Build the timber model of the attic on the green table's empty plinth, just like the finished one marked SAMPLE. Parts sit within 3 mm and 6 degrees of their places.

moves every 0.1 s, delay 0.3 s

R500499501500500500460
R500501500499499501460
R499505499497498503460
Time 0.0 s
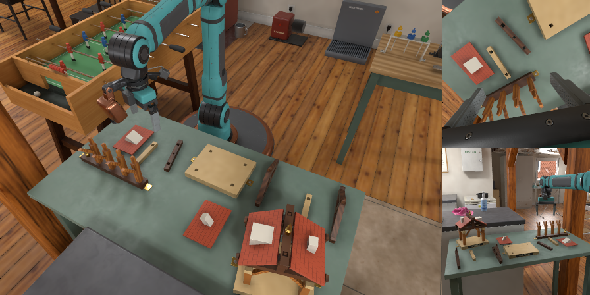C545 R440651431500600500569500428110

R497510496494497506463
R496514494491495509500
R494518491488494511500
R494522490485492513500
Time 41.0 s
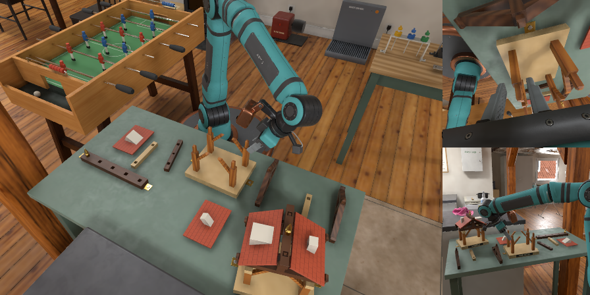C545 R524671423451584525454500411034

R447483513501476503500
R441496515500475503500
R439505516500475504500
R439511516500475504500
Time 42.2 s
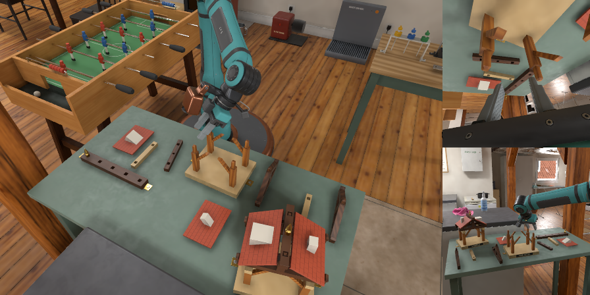C545 R475667434441578481531500405042

R444519516497474503500
R446520515497475503500
R449521514497476503500
R453522512497478503500
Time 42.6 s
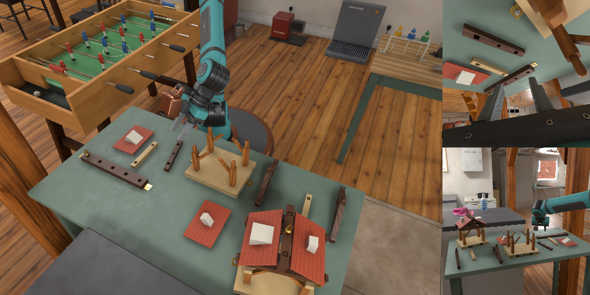C545 R458673438446577466554500416042

R457523511497480502500
R461525509497481502500
R465528507497482502500
R471529504497485502500
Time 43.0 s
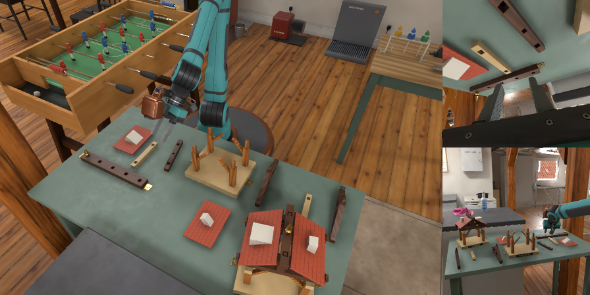C545 R440681442457574449577500436042

R480526502498490502500
R488519500
hold
R498504500
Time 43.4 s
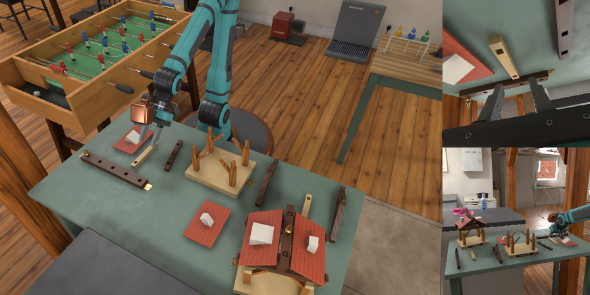C545 R431690443466572440586499450042

hold
hold
hold
R500505498500499500500
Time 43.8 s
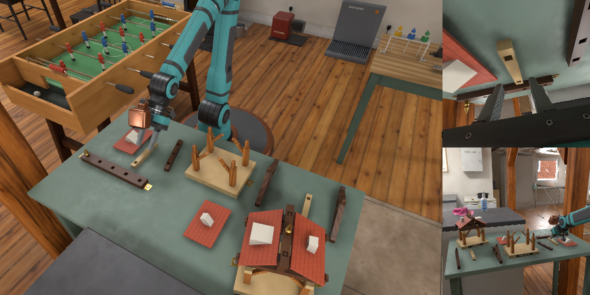C545 R428694443467572439588500452042

R500510496
R498516494
R498518494
R498516495
R499511496
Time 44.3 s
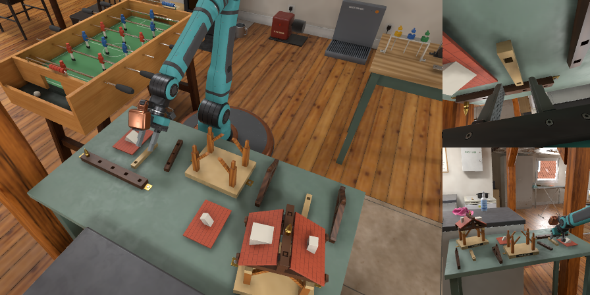C545 R428696442467572439588500453042

R499505498
hold
hold
R500499500500500500460
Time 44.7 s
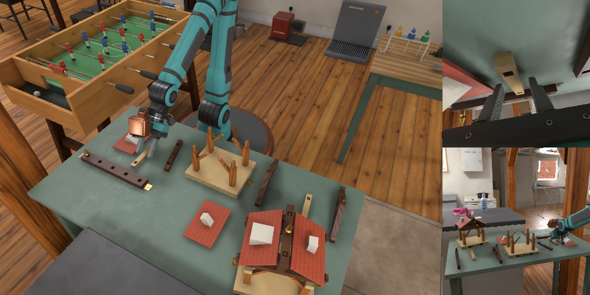C545 R427701441467572439588500453042

R501499500500500500460
R501499500500500500465
R501499501
hold
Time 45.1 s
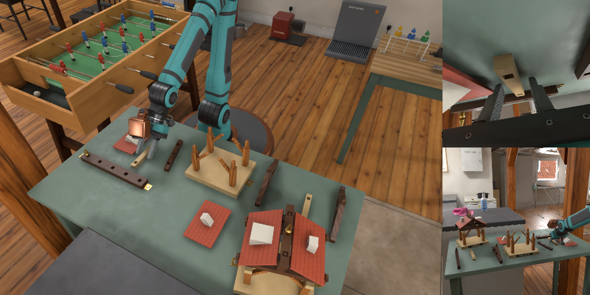C545 R427701440467572439588500453024

hold
R500492501
R501484500
R507472499
R515464498
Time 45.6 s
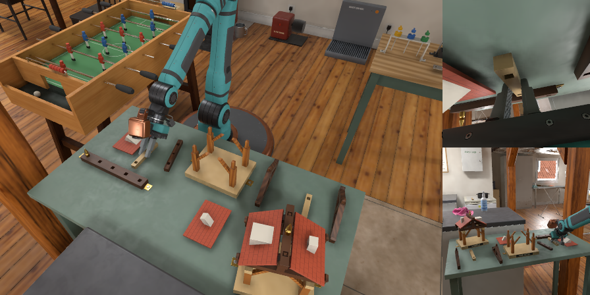C545 R427701440467572439588500453017

R529459496
R541457494
R551458492
R556459490
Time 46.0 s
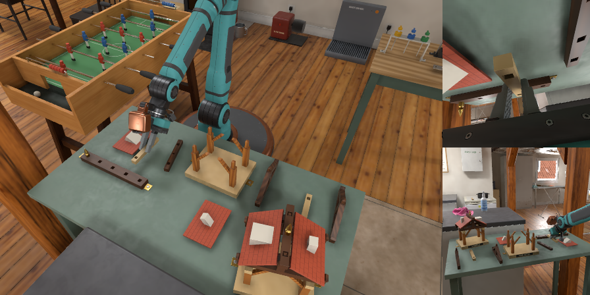C545 R430693440467572439588500453017

R558461490
R560461490
R561462490
R561462490
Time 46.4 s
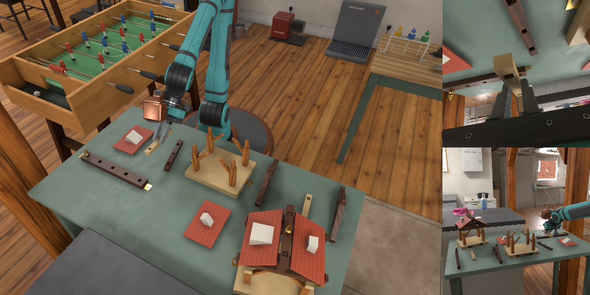C545 R446679437467572439588501453017

R559466490500500499500
R555469490
R547479491
R538489493
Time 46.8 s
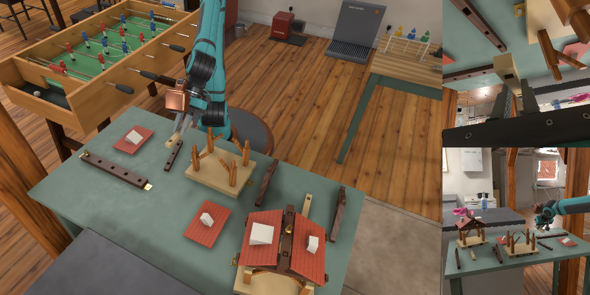C545 R466667434467572439588501452017

R525500496
R513507499
R506508500
hold
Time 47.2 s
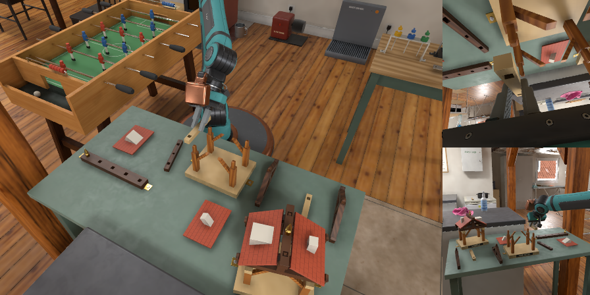C545 R480661431467572439588500452017

hold
hold
hold
R500504501
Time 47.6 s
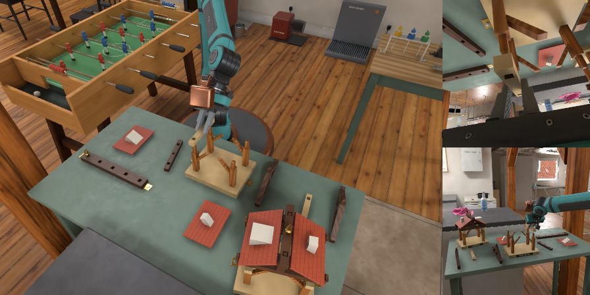C545 R482663430467572439588500452017

R500510501500500501500
R500515500
R500517500
R501518501
R501517501
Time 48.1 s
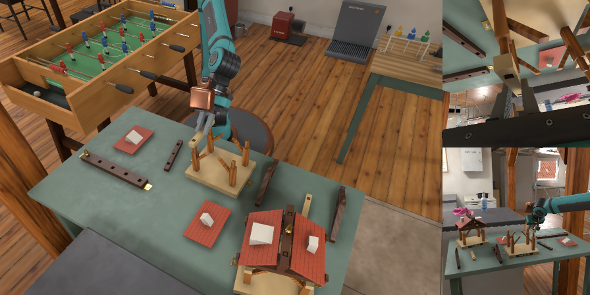C545 R482666430467572439588500452017

R501515501
R500512501
hold
R501503501
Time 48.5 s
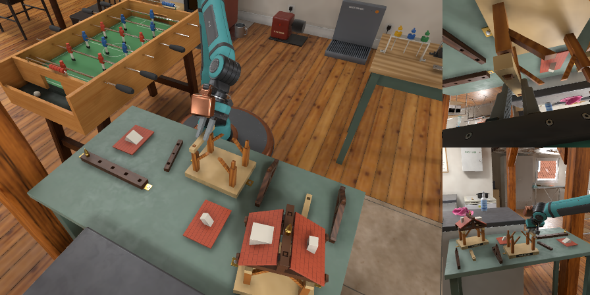C545 R482671430467572439588501453017

hold
hold
hold
R500501501500500500517
hold
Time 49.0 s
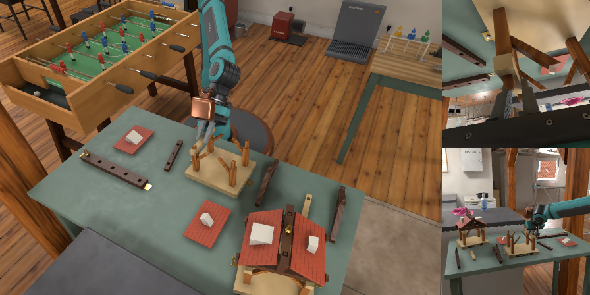C545 R482673430467572439588500452017

hold
hold
R501494501
R501487501
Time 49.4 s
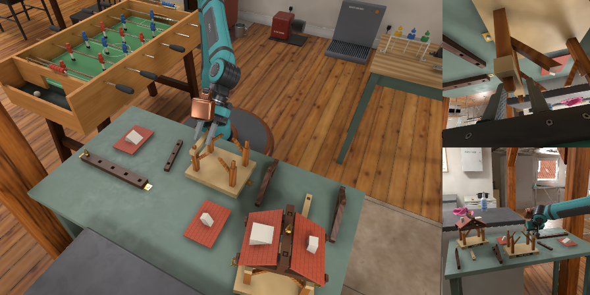C545 R482674430467572439588500452034

R502478500
R503470499
R511472495500500500508
R522480489
R536493481499499500500
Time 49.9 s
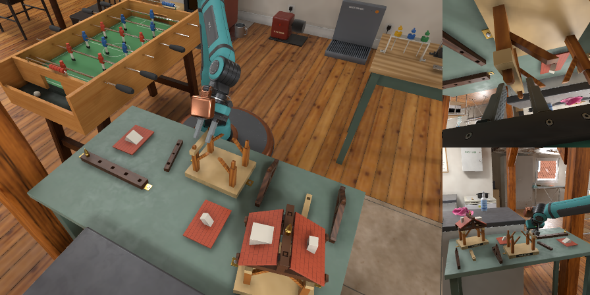C545 R482671430467572439588501453034

R548503473499498501500
R556510469499498501500
R561514466499498501500
R562516466499498500500
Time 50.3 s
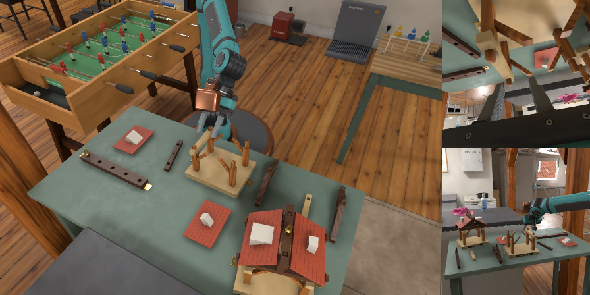C545 R488664427467572439588500453042

R563517466499497500500
R562517466499497500500
R562518467499497500500
R562518467498497500500
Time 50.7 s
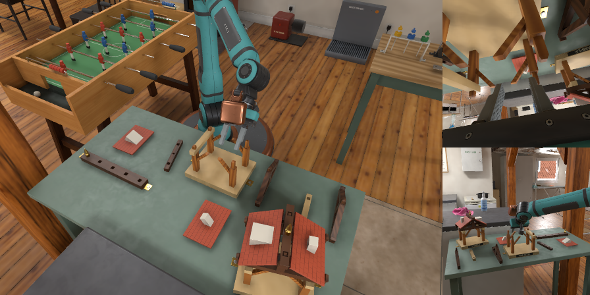C545 R507668416467571437589501454042

R562518467
R562518466498497500500
R562519466
R561521467499497500500
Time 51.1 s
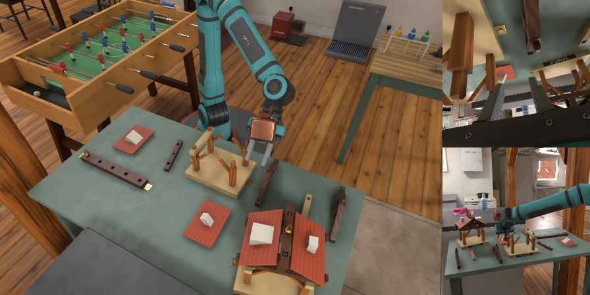C545 R530675403469570435590501457042

R559522467
R553524469499498500500
R544527472499498500500
R531526479
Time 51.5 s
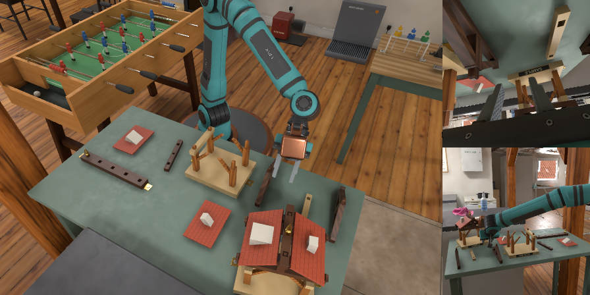C545 R548681393470569434591501459042

R518522486
R508515492499499499500
hold
R500502500
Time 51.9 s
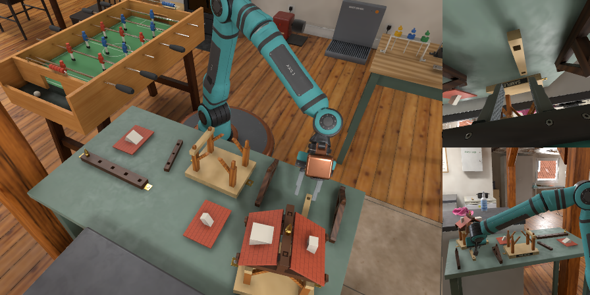C545 R563690383471569433592501461042

hold
hold
hold
R498504498
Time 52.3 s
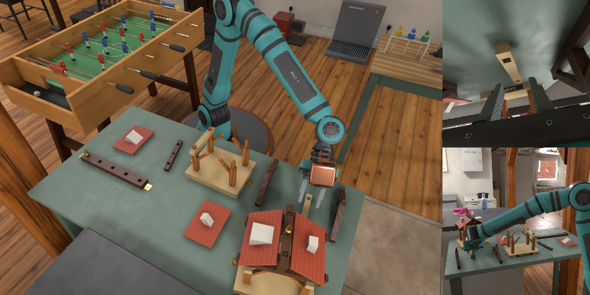C545 R565694381472568433592500462042

R497510496
R496515494
R496517493
R497514494
R498510496
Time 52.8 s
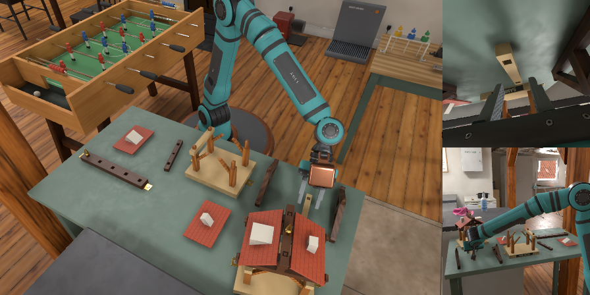C545 R565695380472568432592500462042

R499505499
hold
hold
R500499501500500500460
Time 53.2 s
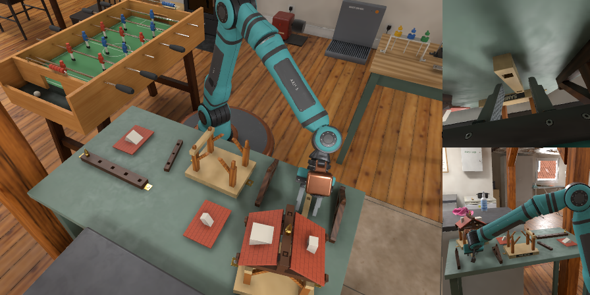C545 R564701378472568433592500462042

R500498501500500500460
R500498501500500500466
hold
hold
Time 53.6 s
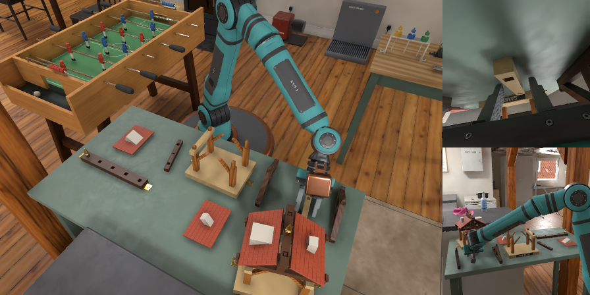C545 R563701378472568433592500462023

hold
R500491501
R499482502
R494471506
R486463511500501500500
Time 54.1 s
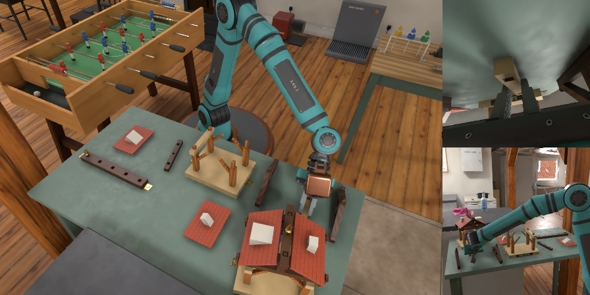C545 R563701378472568433592500462017

R473458520499502500500
R462458528500503500500
R454458534500503501500
R450459537500503501500
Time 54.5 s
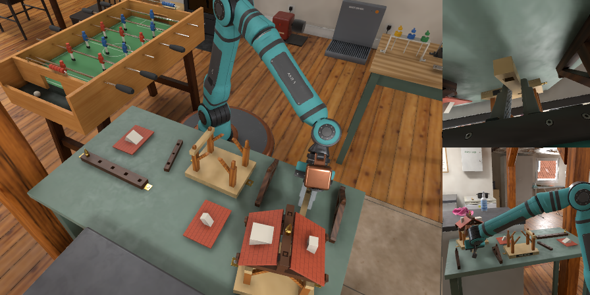C545 R561692380472568433592500461017

R448461538500503501500
R448462538500503500500
R447463538500504500500
R448464538500504500500
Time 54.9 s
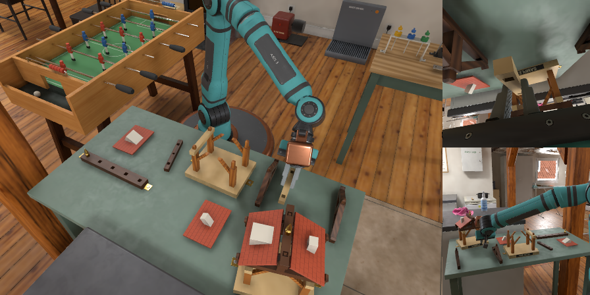C545 R546679390470568433591500459017

R449466538
R451469537500503500500
R458477532
R466487526500502501500
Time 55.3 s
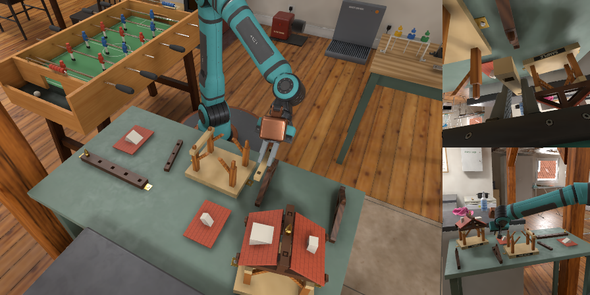C545 R527666404467568435589500455017

R478498517500502501500
R489507509
R496508504
hold
